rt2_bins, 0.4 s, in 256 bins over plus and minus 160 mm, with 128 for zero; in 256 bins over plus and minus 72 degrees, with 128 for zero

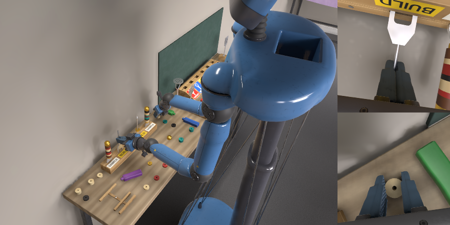R 547 -343 20, 43 -26 -87, -51 -86 0, 26. L 598 48 126, 92 -18 -34, 19 98 0, 5. Base. Camera -54 1046 1296, 27 -72 -64, -93 -38 3

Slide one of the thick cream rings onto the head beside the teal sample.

0 128 128 128 128 128 128 254 128 128 116 128 128 128 177 128 128 128
